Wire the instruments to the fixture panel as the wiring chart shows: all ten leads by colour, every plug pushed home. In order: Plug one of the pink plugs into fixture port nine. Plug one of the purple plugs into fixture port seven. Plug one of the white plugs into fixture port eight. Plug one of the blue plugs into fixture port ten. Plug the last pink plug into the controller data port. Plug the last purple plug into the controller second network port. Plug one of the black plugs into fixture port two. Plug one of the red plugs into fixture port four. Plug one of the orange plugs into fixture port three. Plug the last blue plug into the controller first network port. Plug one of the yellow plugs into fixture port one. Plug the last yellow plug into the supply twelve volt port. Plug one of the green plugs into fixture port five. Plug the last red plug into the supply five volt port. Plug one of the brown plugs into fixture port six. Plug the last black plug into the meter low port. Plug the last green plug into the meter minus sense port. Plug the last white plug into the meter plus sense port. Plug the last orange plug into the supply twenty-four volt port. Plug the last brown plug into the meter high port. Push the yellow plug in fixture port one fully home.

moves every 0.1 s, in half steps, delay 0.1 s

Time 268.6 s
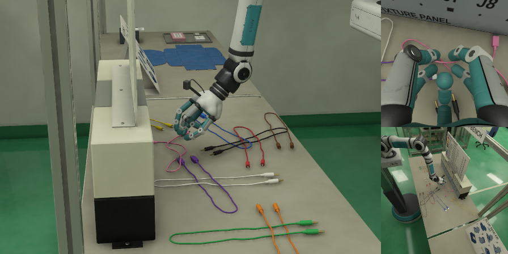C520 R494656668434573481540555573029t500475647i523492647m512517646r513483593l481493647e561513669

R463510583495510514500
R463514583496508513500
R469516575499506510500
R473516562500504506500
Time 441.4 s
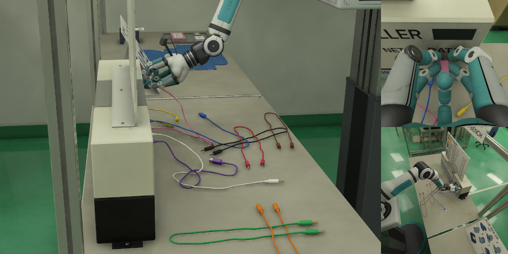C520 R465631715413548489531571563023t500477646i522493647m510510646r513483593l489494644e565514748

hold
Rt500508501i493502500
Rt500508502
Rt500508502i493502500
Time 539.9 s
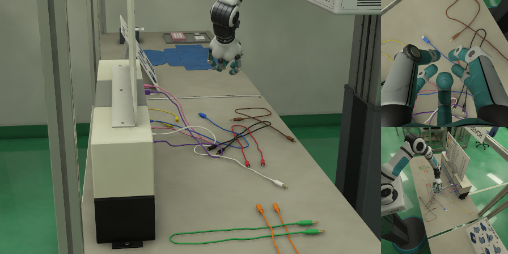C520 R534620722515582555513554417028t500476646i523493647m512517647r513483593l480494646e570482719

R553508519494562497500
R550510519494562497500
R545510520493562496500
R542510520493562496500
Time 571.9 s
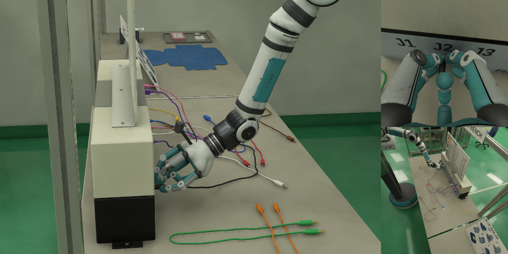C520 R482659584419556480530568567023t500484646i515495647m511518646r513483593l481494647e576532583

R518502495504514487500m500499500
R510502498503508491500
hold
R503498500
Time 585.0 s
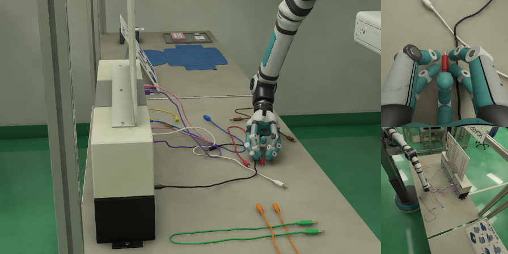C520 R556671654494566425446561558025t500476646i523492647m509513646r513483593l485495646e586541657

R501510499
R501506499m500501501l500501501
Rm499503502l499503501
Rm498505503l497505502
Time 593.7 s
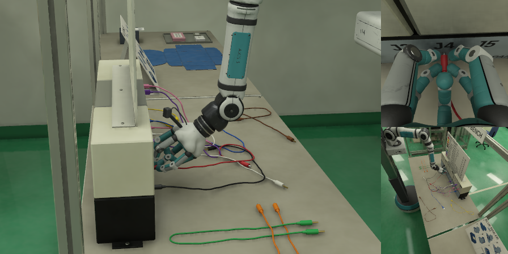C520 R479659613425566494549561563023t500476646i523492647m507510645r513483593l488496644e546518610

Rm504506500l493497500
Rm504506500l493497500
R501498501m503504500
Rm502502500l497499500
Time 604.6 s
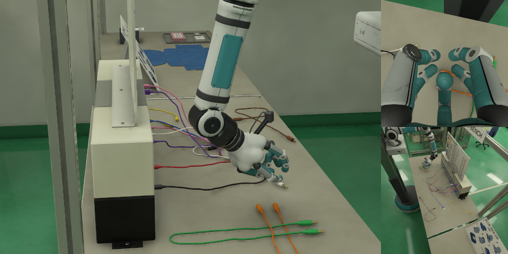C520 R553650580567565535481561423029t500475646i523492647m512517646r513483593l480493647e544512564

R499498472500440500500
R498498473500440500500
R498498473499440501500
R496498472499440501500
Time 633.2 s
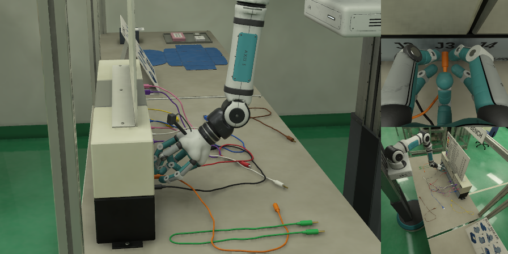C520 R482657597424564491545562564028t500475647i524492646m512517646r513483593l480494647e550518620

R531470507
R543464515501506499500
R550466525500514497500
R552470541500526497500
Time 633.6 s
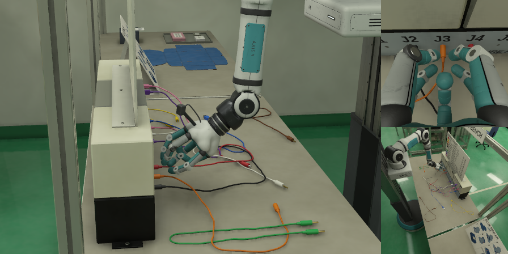C520 R490651600424565494548561562028t500475647i524492646m512517646r513483593l480494647e553510618

R550476555501538499500
R548482566500548500500
R545488575500554500500
R541488579500558500500
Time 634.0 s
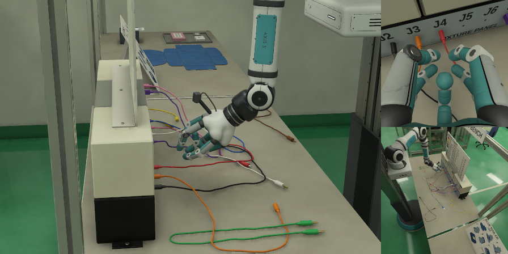C520 R499647612426566515564561546028t500475647i524492646m512517646r513483593l480494647e557506616

R543490580503558500500
R543490580503558500500
R541488579500558500500
R540488581500560500500
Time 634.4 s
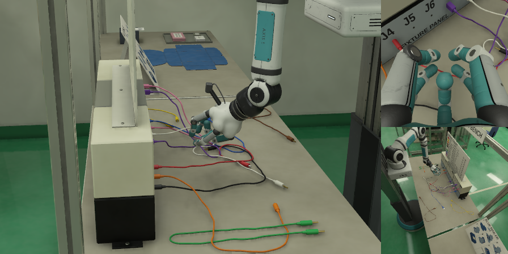C520 R509645630439566544577561516028t500475647i524492646m512517646r513483593l480494647e558504615

R538490579501558499500
R534490572501552499500
R531492561500544500500
R523494546500532500500
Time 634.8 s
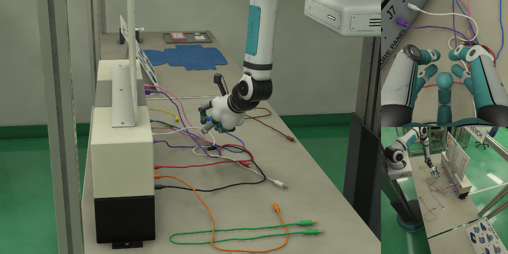C520 R517643648463566566577561482028t500475647i524492646m512517646r513483593l480494647e554501620

R515496531501522499500
R508496515
R503498506
hold
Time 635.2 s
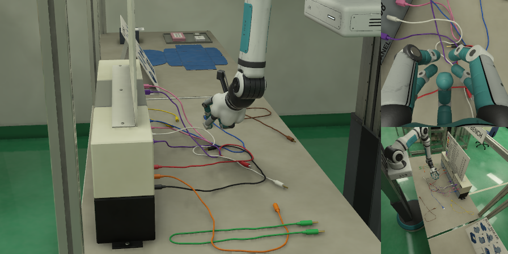C520 R519642652470566569575561475028t500475647i524492646m512517646r513483593l480494647e553501622

hold
B499498500
B498491500
B495480500
R502498507499500501500 B492470500
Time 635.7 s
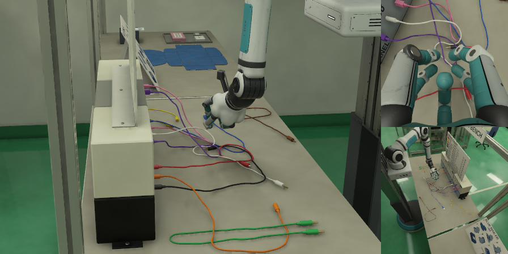C520 R520642655470565570575561475028t500475647i524492646m512517646r513483593l480494647e553501626

B490461499
B488453499
B486446499
B485442499
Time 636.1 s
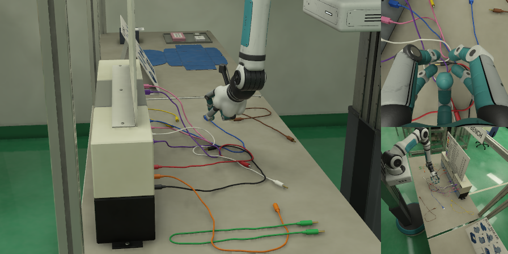C520 R522642677470566569575561474028t500475647i524492646m512517646r513483593l480494647e556501646

B485439499
B484437499
B484438499
B485440499
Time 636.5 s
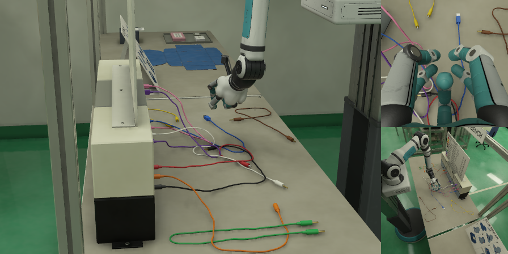C520 R526642705470566569575561474028t500475647i524492646m512517646r513483593l480494647e559501674

B486444499
B487449500
B488456500
B491465499
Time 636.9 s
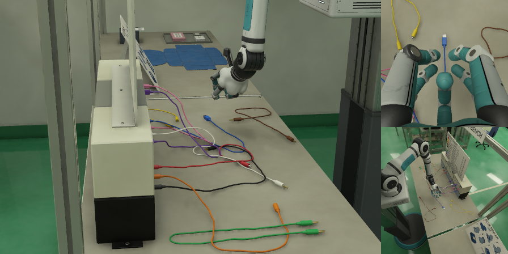C520 R529642728470566569575561474028t500475647i524492646m512517646r513483593l480494647e562501697

B493474499
B496484500
hold
hold
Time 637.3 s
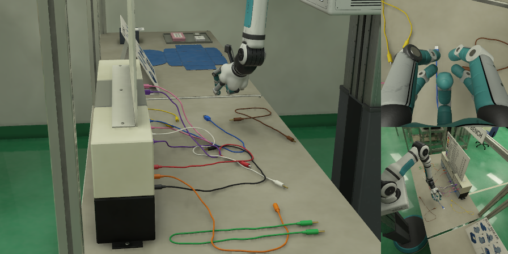C520 R530642736471566569575561474028t500475647i524492646m512517646r513483593l480494647e563501705

R501500499 B500500500
R499506501
R496514507
R489526506
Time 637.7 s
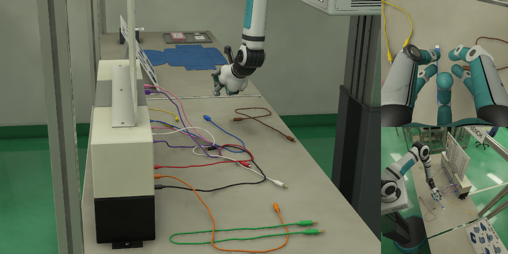C520 R529644736471566569575561474028t500475647i524492646m512517646r513483593l480494647e562503705

R482538502
R479550499
R480554501
R485550502
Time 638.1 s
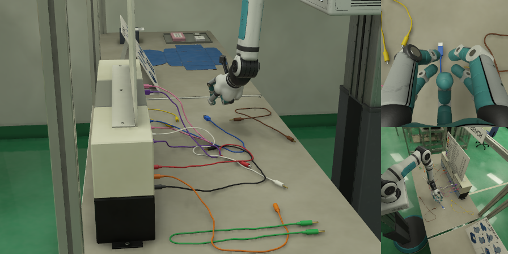C520 R524655736471565570575561474028t500475647i524492646m512517646r513483593l480494647e559514705

R489544503
R494532503
R499518501
R500508500
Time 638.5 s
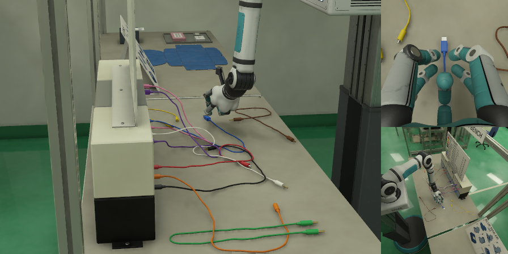C520 R523662736471565570575561474028t500475647i524492646m512517646r513483593l480494647e558521706

R501502501
hold
hold
R499500510
R495504517
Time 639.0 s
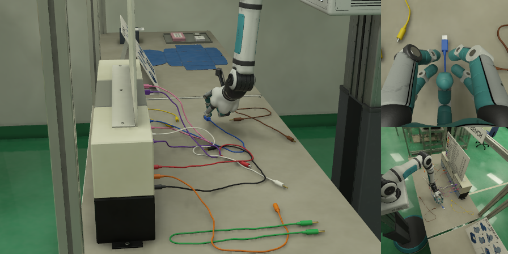C520 R523663736471566569575561474028t500475647i524492646m512517646r513483593l480494647e558522706

R491508527
R489512536500498500500
R489518539
R489522536
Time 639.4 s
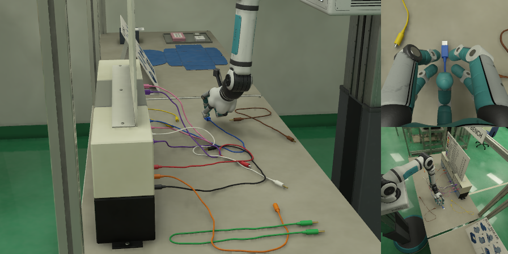C520 R520665741470566569575561474028t500475647i524492646m512517646r513483593l480494647e555523709

R493524529
R496524519
R499520510
R502516504
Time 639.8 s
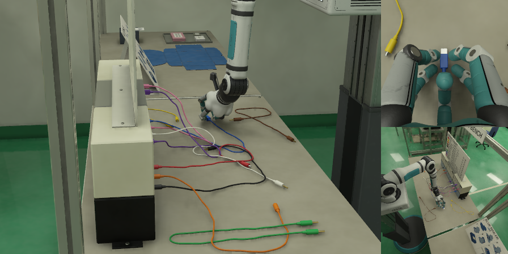C520 R518670747470566569575561475028t500475647i524492646m512517646r513483593l480494647e553529713

R501510501
R501508501
Rm498503501l497504501
R502504504500498500500m496506502l495506501
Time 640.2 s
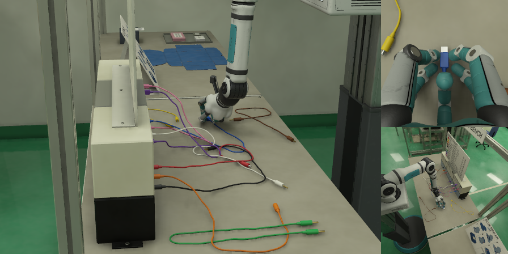C520 R518672746470565569575561475028t500475647i524492646m514514646r513483593l483491646e553531713

Rm493508503l493509502
Rm492509502l491509502
Rm489499500l504510500
Rm488490492l513509492
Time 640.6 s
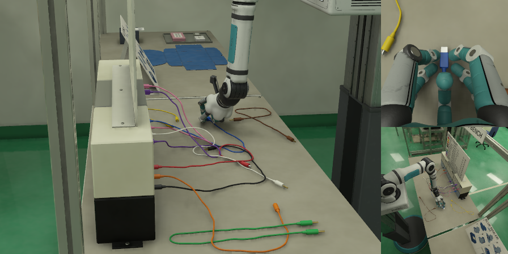C520 R518672747470565570575561476027t500475647i524492646m512514647r513483593l482492646e553531713

Rm488491492l512509492
Rm493497495l505506495
Rm492499497l503507497
Rl502507498
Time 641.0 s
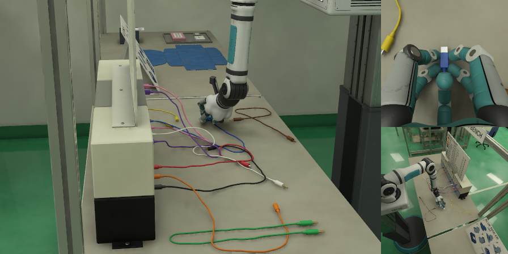C520 R518673747469565569575561476023t500475647i524492646m509510644r513483593l487494644e553532713

Rm492498497
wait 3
Rm491489491l511505494
Rl512505493
hold
Rm490491492l511507493
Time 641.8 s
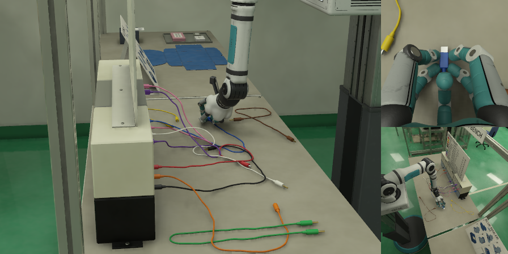C520 R518673747469565569575561476023t500475647i524492646m509508643r513483593l488493644e553532713

Rm490492492
hold
hold
hold
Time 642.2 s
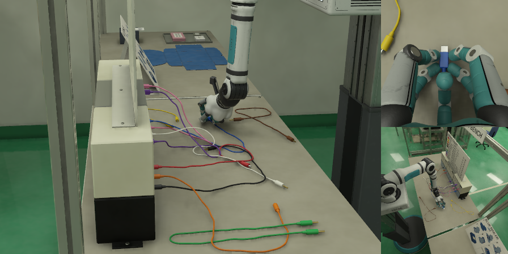C520 R518673747470565569575561475023t500475647i524492646m509508643r513483593l488493644e553532713

hold
R500492503
R500484503
R501474501
R501468501
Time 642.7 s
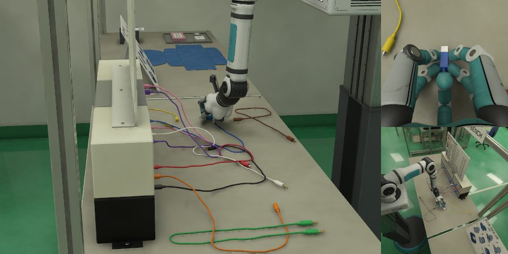C520 R518670747469565569575561475023t500475647i524492646m509508643r513483593l488493644e552529713

R501462501
R501460501
R503468503
R503480503
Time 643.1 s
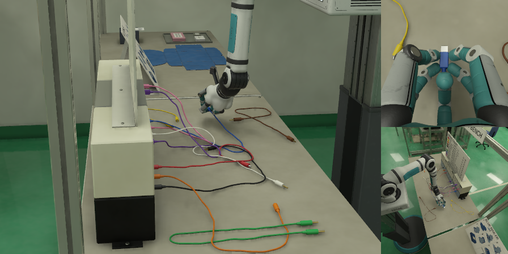C520 R518663747469566569575561475023t500475647i524492646m509508643r513483593l488493644e553523713

R500490503
hold
R501498501
hold
R501496501
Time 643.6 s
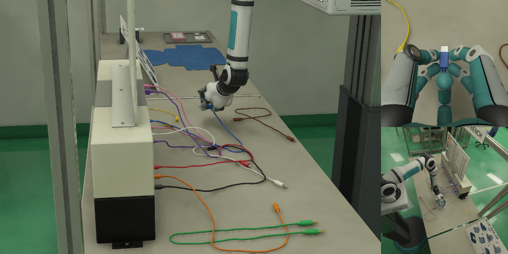C520 R518662747470565569575561475023t500475647i524492646m509508643r513483593l488493644e553520713

R502486504
R500474506
R497454506500496500500
R497434509500494500500
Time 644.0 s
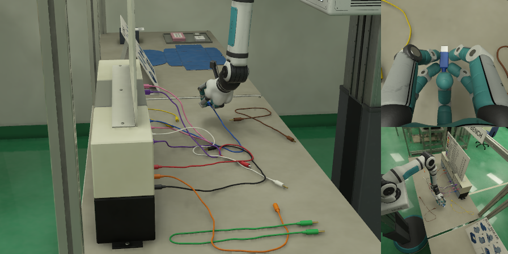C520 R518656747469565569576561477023t500475647i524492646m509508643r513483593l488493644e553515714

R496416510500494500500
R495406509500494500500
R493406505500492500500
R490414496500486500500
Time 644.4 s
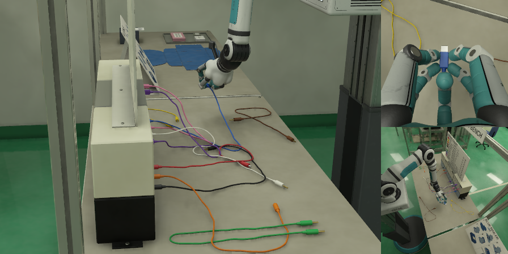C520 R516637748465566567577561480023t500475647i524492646m509508643r513483593l488493644e556496718

R485428478500478500500
R480444460501472501500
R474462440501464501500
R467474423500456500500
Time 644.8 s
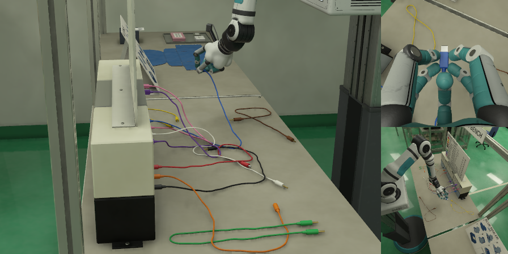C520 R511625739451565558579561497023t500475647i524492646m509508643r513483593l488493644e562485717

R464478418500454500500
R464480418500452500500
R464484418500452500500
R463488419499454501500
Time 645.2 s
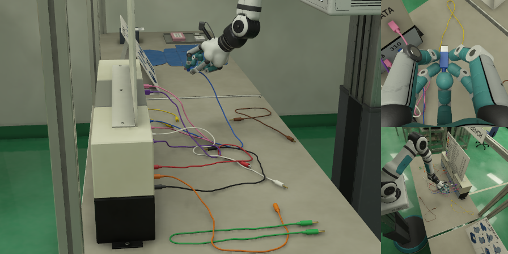C520 R502621720435565538575561525023t500475647i524492646m509508643r513483593l488493644e567482714

R462496418497454500500
R460504417499456499500
R459510418499456499500
R460512419499456499500
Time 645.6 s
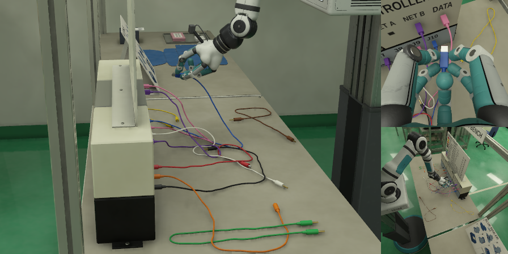C520 R493621701426566514563560549023t500475647i524492646m509508643r513483593l488493644e566484713

R460516425499458499500
R459520432497462500500
R457526446497472500500
R459530462499480499500
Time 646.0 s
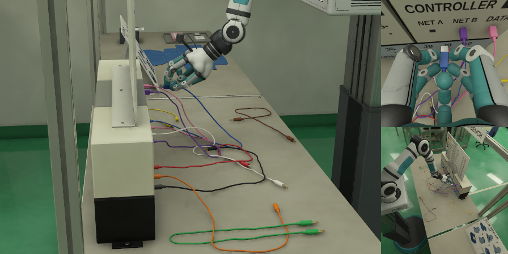C520 R485625686425566495550560563023t500475647i524492646m509508643r513483593l488493644e564488712

R465530479499488499500
R473526494
R483516501
R489506503
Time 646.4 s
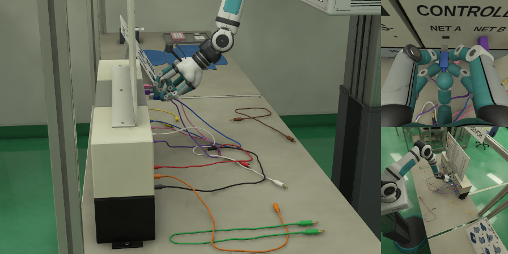C520 R478632681426567490546560566023t500475647i524492646m509508643r513483593l488493644e560496712

R494500503
hold
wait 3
R500498503
R494498503500500497500
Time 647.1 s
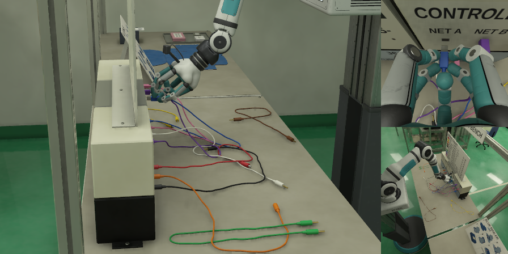C520 R477632681426567490546560566023t500475647i524492646m509508643r513483593l488493644e559498712

R490498505500500494500
R489496503500500492500
R489496500
R489496500
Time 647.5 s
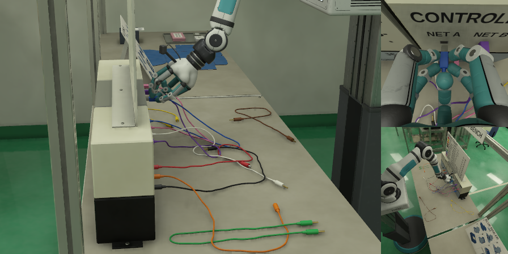C520 R474632681429570490548558566023t500475647i524492646m509508643r513483593l488493644e558498714

R490498502
R490496502
R493496502
R493498502
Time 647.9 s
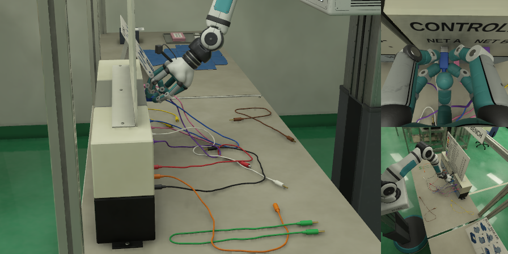C520 R473632681430570490548558566023t500475647i524492646m508509643r513483593l487494644e557498714

R493498502
hold
hold
hold
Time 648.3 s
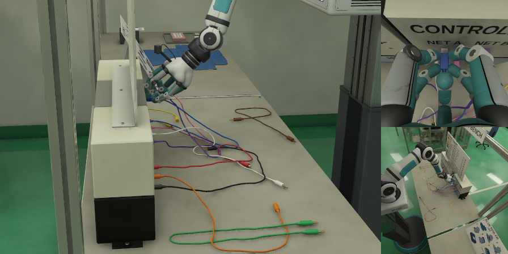C520 R472632681430570490548558566023t500475647i524492646m508510643r513483593l487495644e557499714

R494496503
R492496503
hold
hold
hold
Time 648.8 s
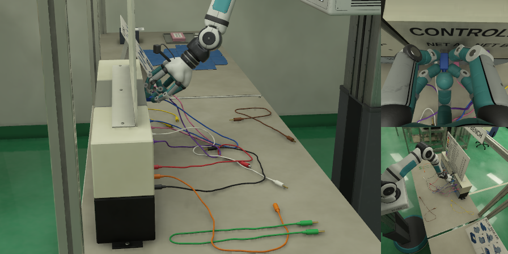C520 R471632681430571490548558566023t500475647i524492646m508510643r513483593l487495644e557499715

Rm504506500l493498500
hold
Rm504505500
Rm505506500l493497500
Rm502503502l498499502
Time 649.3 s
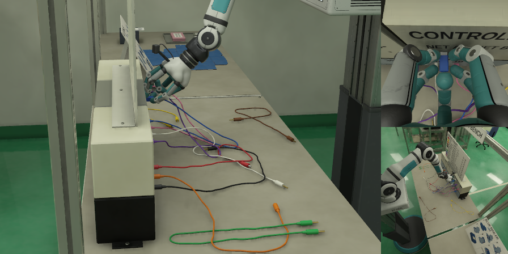C520 R470632681430570490548558566027t500475647i524492646m512515643r513483593l481493644e557499715

Rm500501503l500500502
Rm498498502l503502502
Rm498499502l502501501
Rl501501501
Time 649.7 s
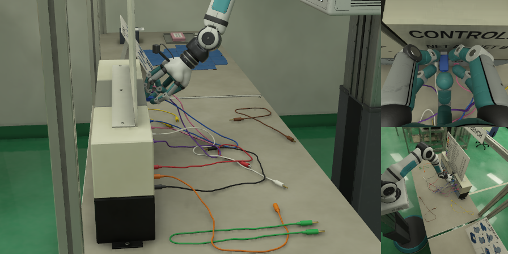C520 R471632681430570490548558566029t500475647i524492646m513517645r513483593l480493646e557499715

hold
hold
hold
R507498504499500504500
R513500504500502508500
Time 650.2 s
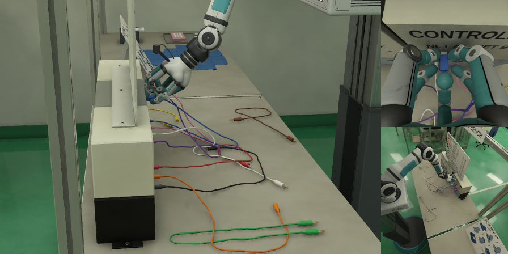C520 R471632681429569490548559565028t500475647i524492646m512517647r513483593l480494647e557499714

R516500504500502511500
R516500504499502510500
R511500502499502507500
hold
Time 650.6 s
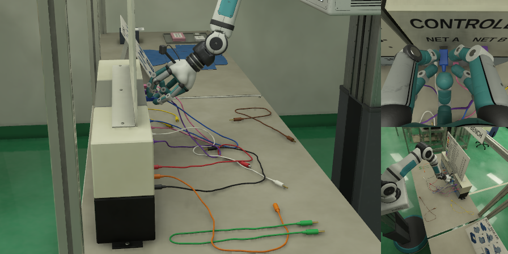C520 R474632681424564491545562565028t500475647i524492646m512517647r513483593l480494647e558500712

hold
hold
Rm495493499l508502499
Rm495492498l509503498
Rm494491497l510503497
